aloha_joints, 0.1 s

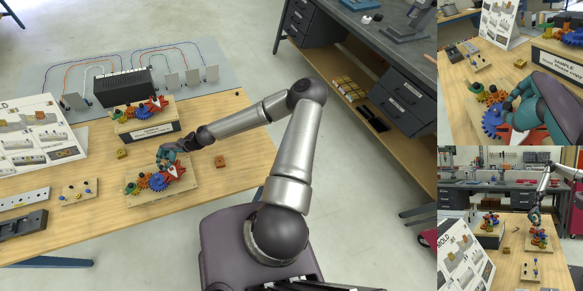R joints 29 77 57 110 8 8 -42, 399 307 120, -49 51 -71, 73 69 0, 6, tips 15 34 124, 15 63 125, 7 45 63, -10 42 56, -22 41 51. Torso joints 766. Base. Camera 11 142 838, 53 -9 -85, -17 -99 0
[0.498, 1.343, 0.986, 1.925, 0.135, 0.133, -0.740, 0.06, 0.015, 0.034, 0.124, 0.015, 0.063, 0.125, 0.007, 0.045, 0.063, -0.010, 0.042, 0.056, -0.022, 0.041, 0.051, 0.766, 0.000, 0.000, 0.000]

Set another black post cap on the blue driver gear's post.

[0.411, 1.356, 0.982, 1.910, 0.129, 0.127, -0.735, 0.00, 0.016, 0.045, 0.120, 0.017, 0.051, 0.121, 0.007, 0.045, 0.063, -0.011, 0.043, 0.056, -0.021, 0.041, 0.051, 0.766, 0.000, 0.000, 0.000]
